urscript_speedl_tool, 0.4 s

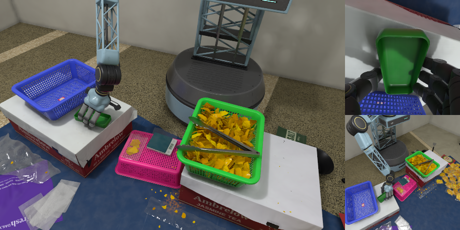R -337 793 791, -41 91 7, -29 -6 -96, 68, tips 0 -50 176, 30 41 178, 0 42 178, -30 33 178. Camera 1038, 4 70 72, 100 -6 0

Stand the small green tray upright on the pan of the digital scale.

speedl(in_tool([-0.002, -0.002, -0.108, -0.12, 0.01, -0.27]), a=5)
rq_move(166)
set_thumb([0.000, 0.000, 0.000])
set_index([0.000, 0.000, 0.000])
set_middle([0.000, 0.000, 0.000])
set_ring([0.000, 0.000, 0.000])
